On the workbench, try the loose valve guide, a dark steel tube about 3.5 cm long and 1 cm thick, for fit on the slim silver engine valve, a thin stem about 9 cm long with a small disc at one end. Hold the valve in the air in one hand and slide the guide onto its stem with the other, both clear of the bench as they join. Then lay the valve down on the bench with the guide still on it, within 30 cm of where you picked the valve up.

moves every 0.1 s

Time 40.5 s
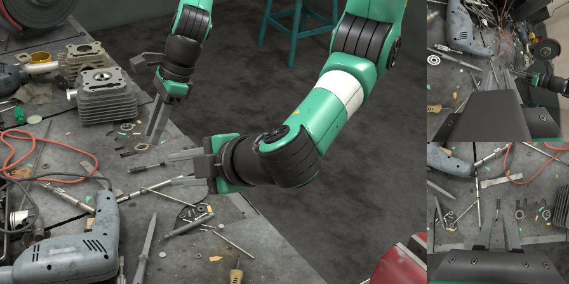C537 R472660468466593486462500593020e498581533 L488633412439556556487423562026e558583424

hold
hold
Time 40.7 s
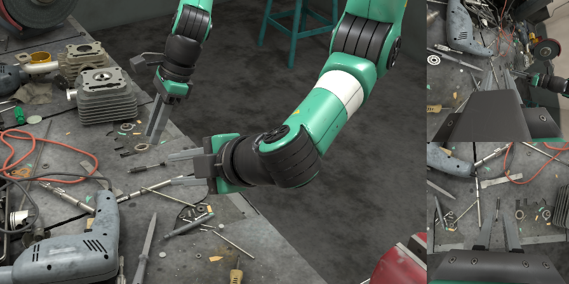C537 R472660468466593486462500593020e498581533 L488633412439556556487423562026e558583424

hold
hold
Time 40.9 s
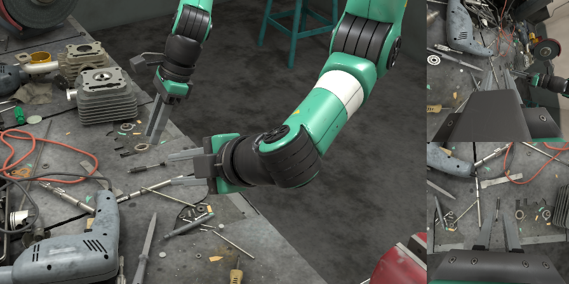C537 R472660468466593486462500593020e498581533 L488633412439556556487423562026e558583424

hold
hold
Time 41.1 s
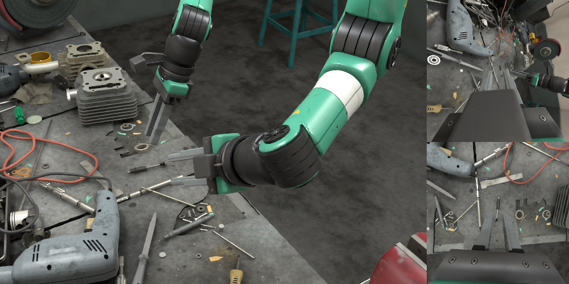C537 R472660468466593486462500593020e498581533 L488633412439556556487423562026e558583424

done
